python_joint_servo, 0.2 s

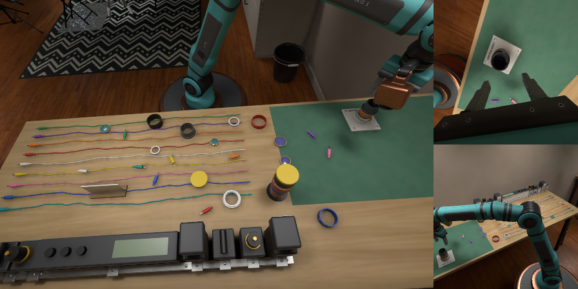R joints -58 19 81 0 80 106, 472 669 915, -1 0 -100, 74 67 0, 68. Base. Camera 961 160 1432, -52 -5 -85, -2 100 -5
arm.servo_j([-1.017, 0.327, 1.410, 0.006, 1.403, 1.848])
arm.gripper.move(0.068)
base.move(0.000, 0.000, 0.000)

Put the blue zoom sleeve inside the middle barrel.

arm.servo_j([-0.934, 0.338, 1.414, -0.003, 1.389, 1.627])
